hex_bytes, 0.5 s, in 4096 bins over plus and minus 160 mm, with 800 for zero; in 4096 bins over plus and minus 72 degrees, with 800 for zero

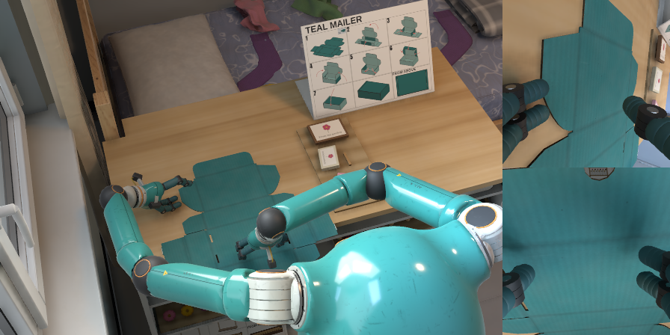R -26 1537 1009, -13 94 32, -96 -4 -28, 84, tips 0 -51 146, 12 50 147, -12 50 147. L -251 1521 1191, 66 56 50, 55 -82 19, 60, tips 0 39 146, 12 -38 147, -12 -38 147. Base. Camera 2374, -3 76 64, 100 3 0

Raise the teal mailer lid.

84282288B7FB8007F35548008008008008008008008008007F37DE7D380280C7F886F800800800800800800800800800800800800
